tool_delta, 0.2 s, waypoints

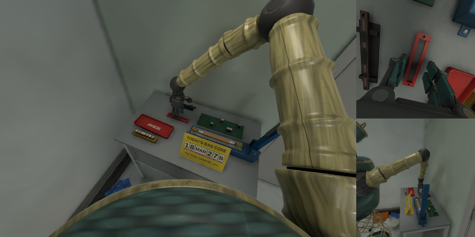R -1 681 630, 0 100 0, -42 0 -91, 47. Base. Head -2 49. Camera 732, 0 76 65, 100 0 0

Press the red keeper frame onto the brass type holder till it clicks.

R500500516 B500500500 E501500
